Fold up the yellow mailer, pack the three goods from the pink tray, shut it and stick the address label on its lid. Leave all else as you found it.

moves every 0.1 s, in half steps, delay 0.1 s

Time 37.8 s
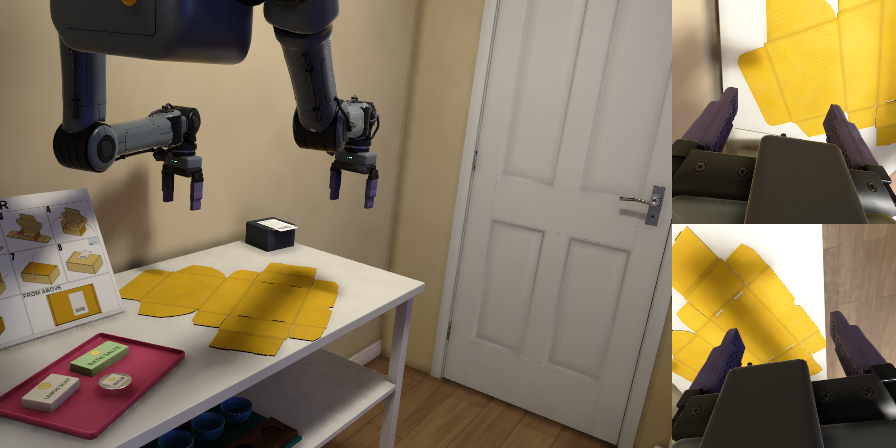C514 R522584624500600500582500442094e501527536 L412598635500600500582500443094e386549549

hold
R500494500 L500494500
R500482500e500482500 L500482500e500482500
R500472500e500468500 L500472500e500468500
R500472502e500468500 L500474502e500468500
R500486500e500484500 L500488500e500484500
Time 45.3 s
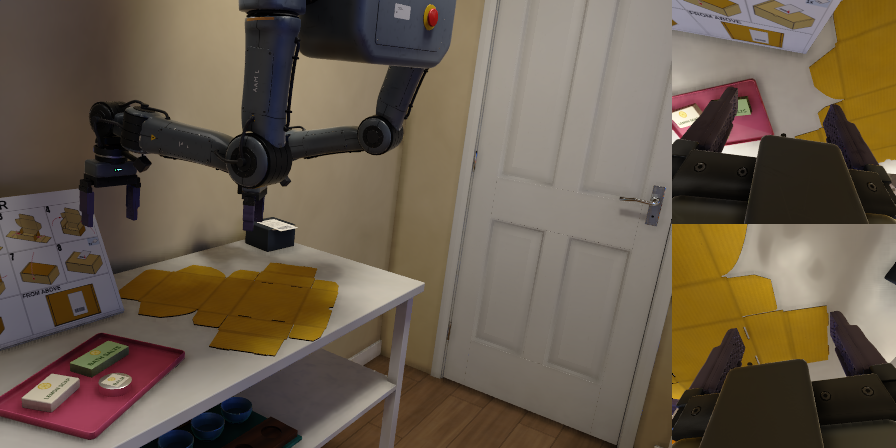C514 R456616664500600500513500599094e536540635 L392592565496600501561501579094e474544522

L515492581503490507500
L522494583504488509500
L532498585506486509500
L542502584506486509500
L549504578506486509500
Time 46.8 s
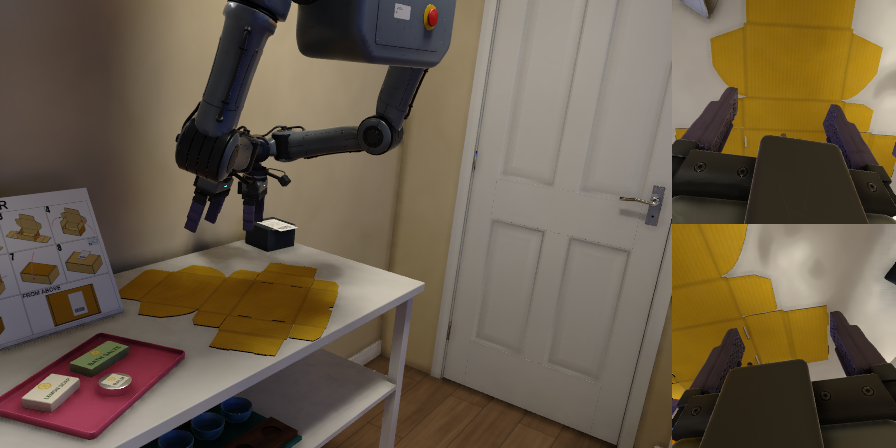C514 R456616664500600500513500599094e536540635 L432604607469595505524503597094e451540517

L541534470503490506500
L531528472503490506500
L527524472503492504500e488494490
L518518478e488494490
L511512484500496502500
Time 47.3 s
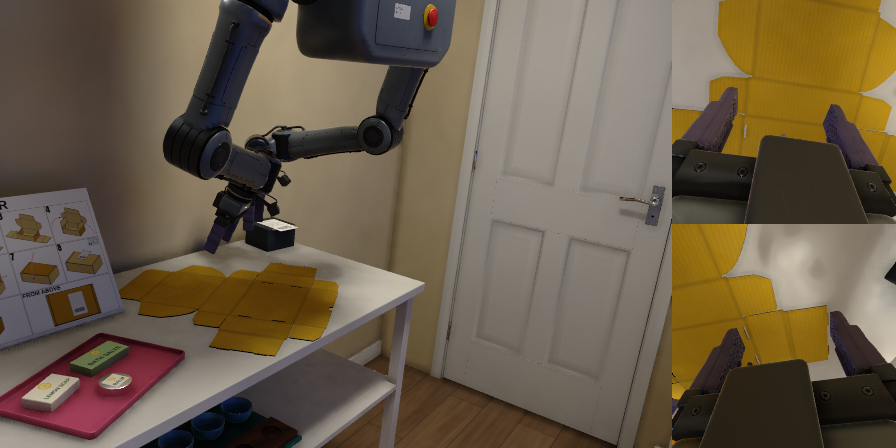C514 R456616664500600500513500599094e536540635 L443612599464593505514500599094e448539514

L508508490
hold
hold
hold
hold
R500530500500500500460 L502530500500500500460
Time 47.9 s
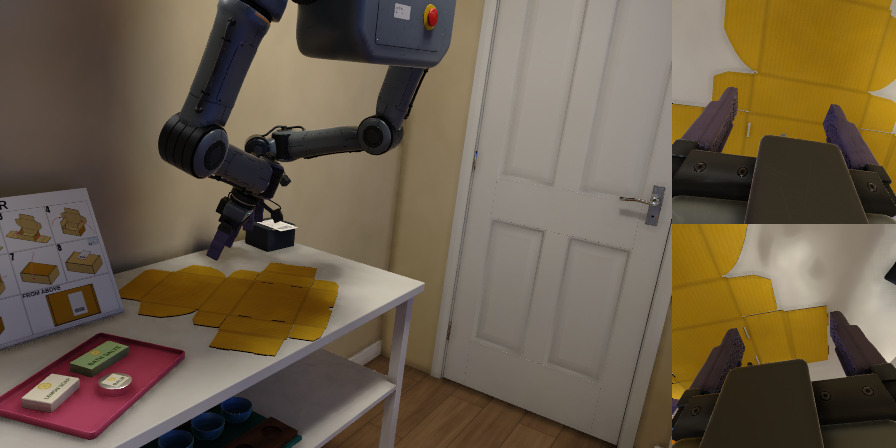C514 R456616664500600500513500599094e536540635 L445614597463593505512500599094e447539513

R498560500500500500460 L502560500500500500460
R502570500500500500460 L504570499500500500460
R500568500500500500460 L500568500
R500564500500500500460 L500566500502502500500
R500560500502500502460 L502562500502502498460
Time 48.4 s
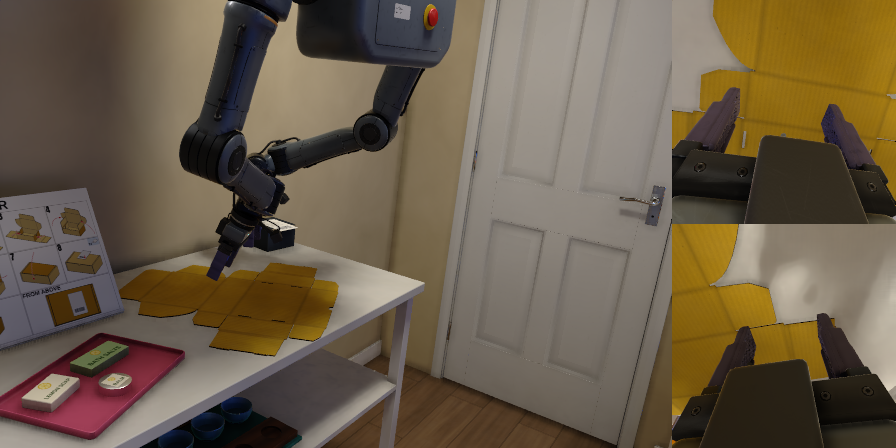C514 R456631664501600500513500599061e532538640 L445629597462593504512501599083e456541515

R500560500502500502460 L502558500500500498460
R500556500500500500468 L500554500500500500460
R496540501 L498540500502500500461
R498528500 L500528500
R500520498 L502520500
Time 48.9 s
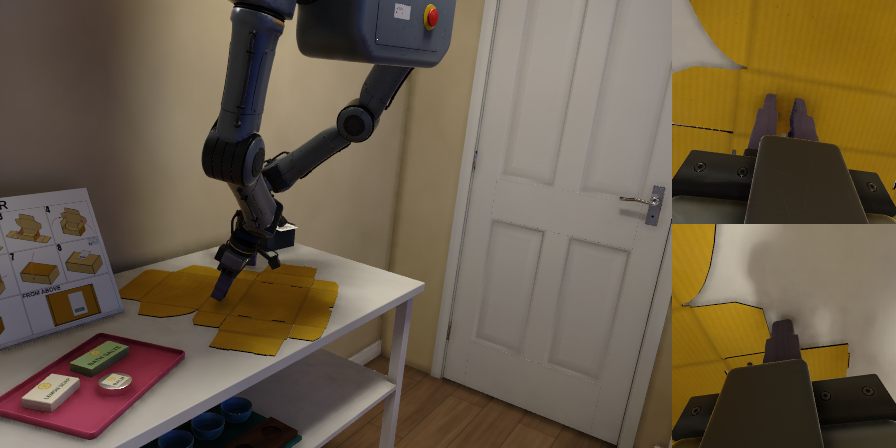C514 R456646664500600500513500599000e521533642 L445644597463593505513500599011e463543521

R502516500 L502516502
L500510500
hold
hold
R499506494
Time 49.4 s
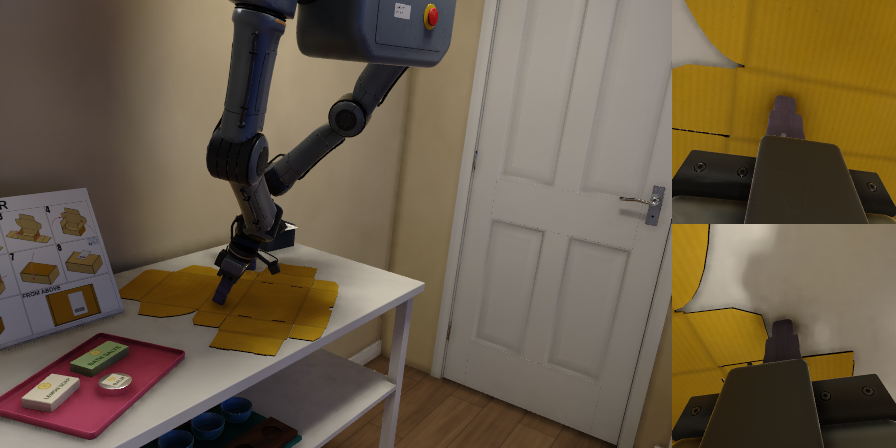C514 R456649664500600500513500599000e517531642 L445647597463593505513500599000e465543522

R500504488
R499502482 L502508502e495500507
R498500478498498500500
R499492486
R501482494
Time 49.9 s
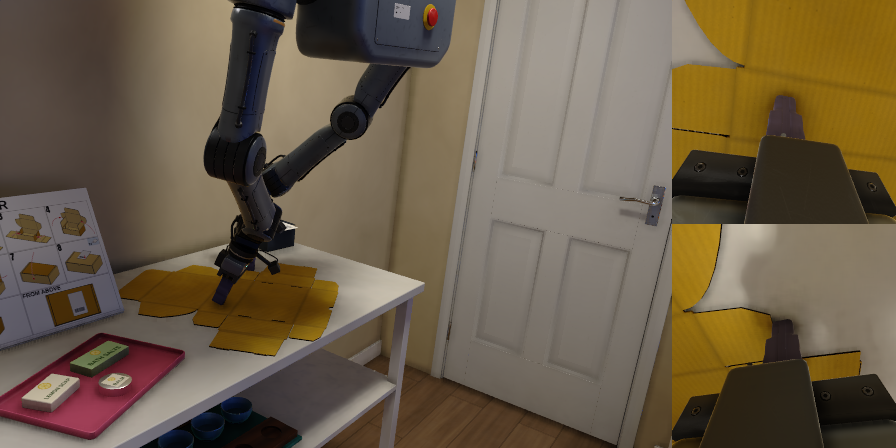C514 R455649662500600500513500599000e518533641 L445647597463593505513500599000e464543523

R502472489
R501466486
R499458472496500501500
R498454456490500502500
R496464434484498503500
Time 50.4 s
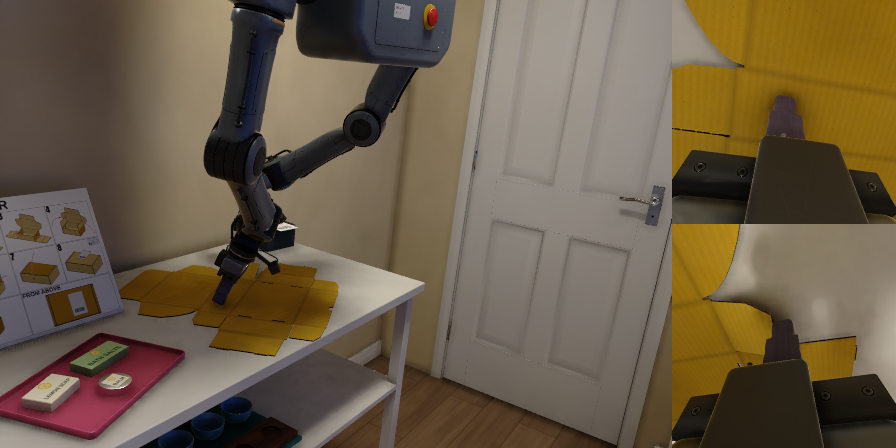C514 R455640660500600500513500599000e528537640 L445647597463593504513500599000e464543523

R492482414480498502500
R492508402478500502500
R493520418482500503500
R494536438486500503500
R496548456490500500500
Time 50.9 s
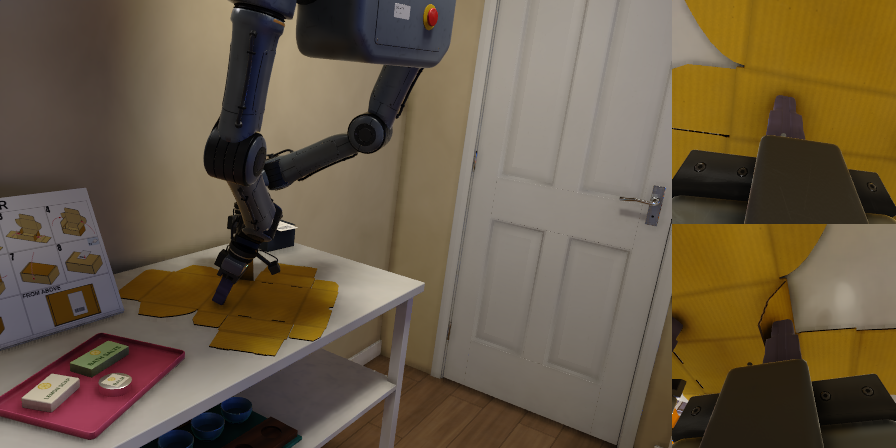C514 R453637639498599484512516598000e529539630 L445647597463593505513500599000e464543523

R498546476 L500508500500500500500
R499538486498500500500
R503520495
R502508500
hold
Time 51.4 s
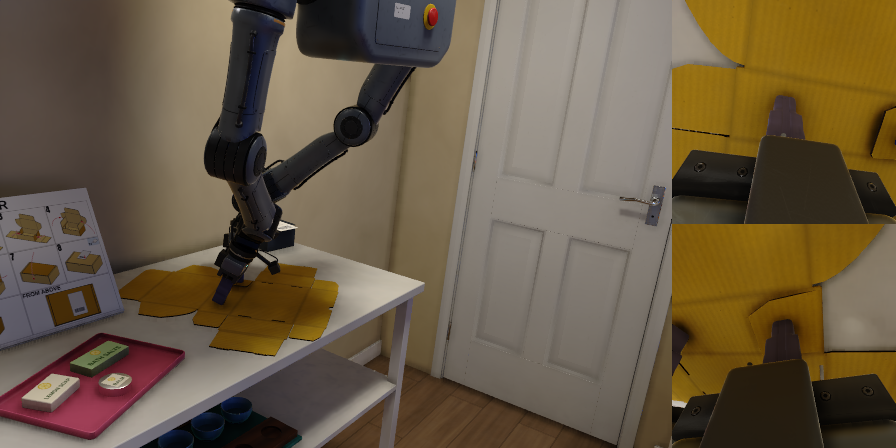C514 R452647632498598479512521597000e521536630 L445647597463593505512500599000e464543523

R502502500
R503474504506500499500
R504438509514500499523
R506418519522500498500
R506416529526500497540
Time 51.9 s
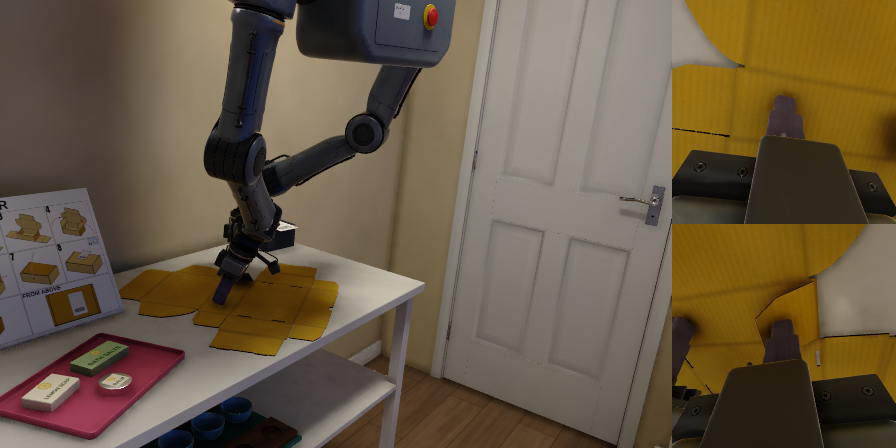C514 R452638633498599487512513598000e528539628 L445647597463593505512500599000e464543523

R506438542522500498540
R509466545514500497540
R506486531506500497536
hold
R500500502500500500500
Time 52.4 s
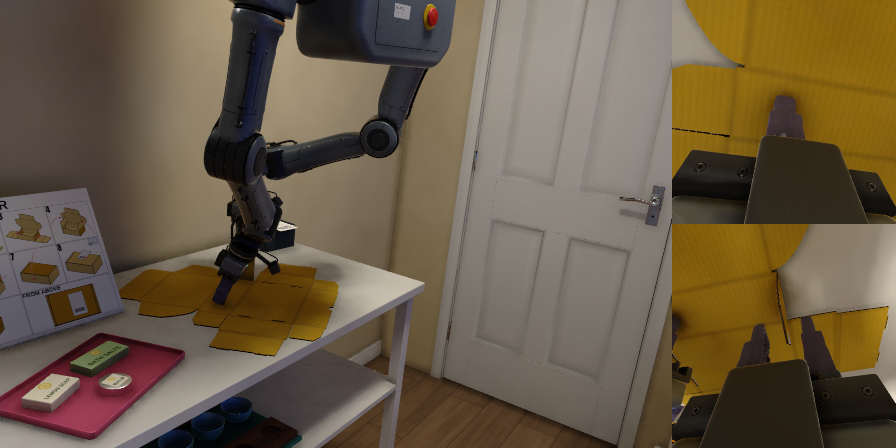C514 R453627642501600500512500599044e536541631 L445647597463593505512500599000e464543523

hold
hold
hold
R500520500500500500492 L500492500
R500540498500500500484 L500478500
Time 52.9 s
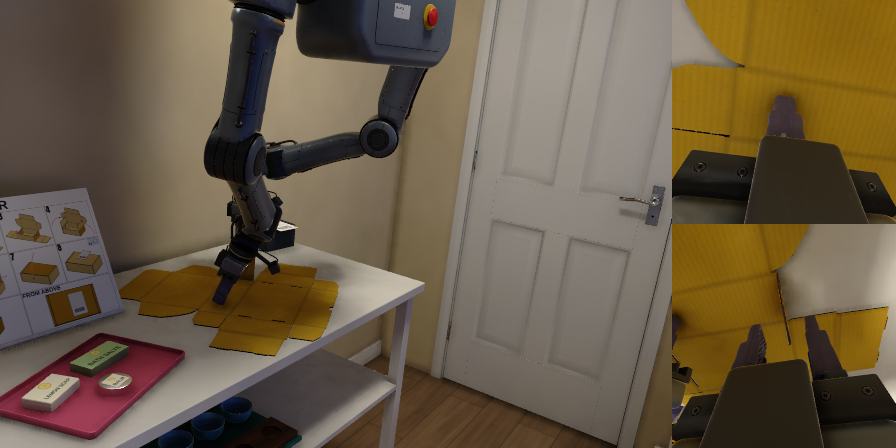C514 R453627642500600500512500599044e536541631 L445647597463593505513500599000e464543523

R500546498 L498466500
R500544498 L500466500
R500526500 L502480500
L500494500
hold
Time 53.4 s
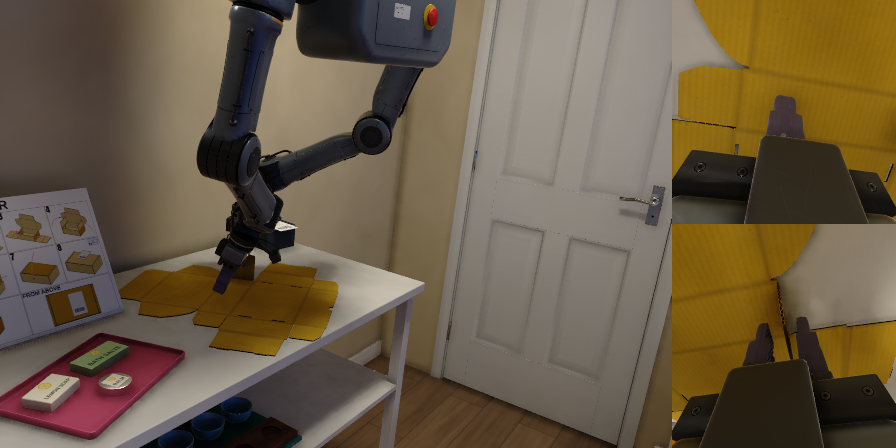C514 R453637642500600500512500599028e531540632 L445640597463593505513500599000e461543519

R500500502500500500472
hold
hold
hold
R504502499500502500500 L498500498500502500500
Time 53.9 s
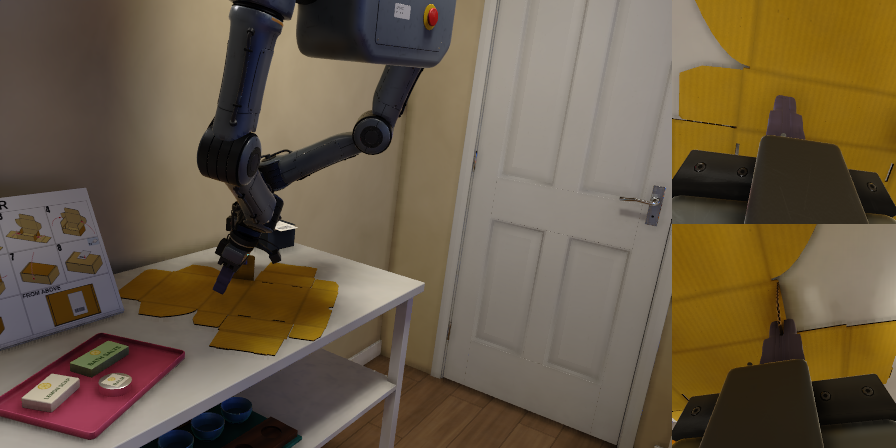C514 R453637642500600500512500599002e532540632 L445640597463593505513500599000e461543519

R516502507500512500500 L482500493497512493500
R530502517500524500500 L466500484493522485500
R536502520500528500500 L459500479492528481500
R538502517500528500500 L460498481492530481500
R540504517500530500500 L457498480492528481500
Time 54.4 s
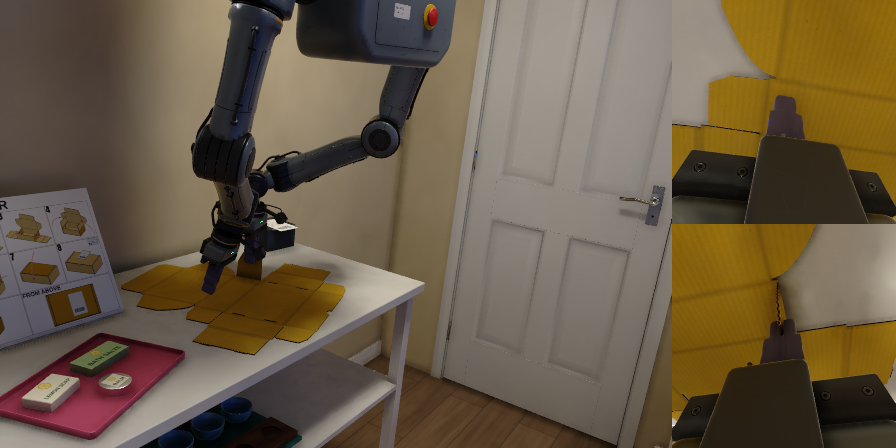C514 R459637645500600500529500596002e537541631 L438640593475597506530502595000e460542513

R539502515502530498500 L460498481492528481500
R539502511502528498500 L462496481492528481500
R540504509500528500500 L461496479492528481500
R540502507500530500500 L459498477492530481500
R538502505500526500500 L464498480493528483500
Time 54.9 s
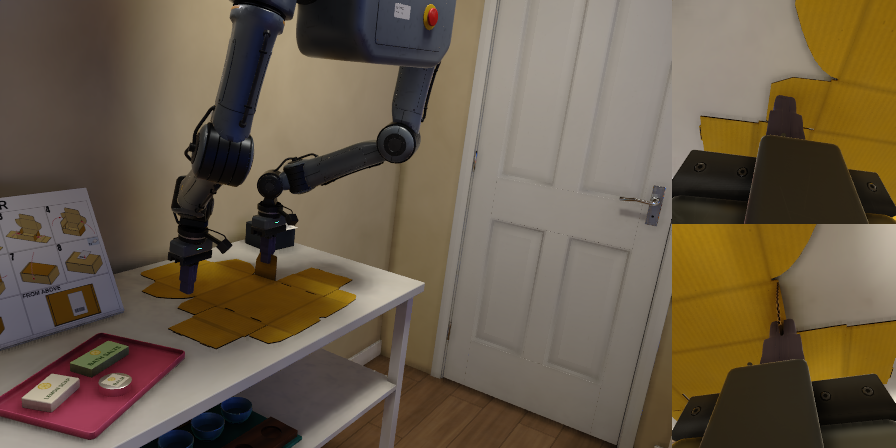C514 R471637649500600500558500582002e550543626 L425639587495600502558501582000e459542513

R523502504502516500500 L480498490496516489500
hold
hold
hold
L500520500
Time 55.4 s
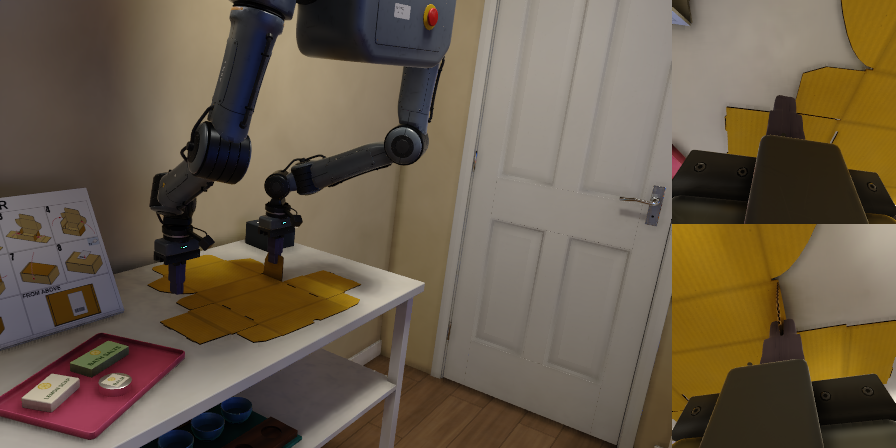C514 R474637649500600500564500577002e552543625 L423638586500600500563499577000e457542516

L500538502
L501540504
L503536504
L503526504
L505516503
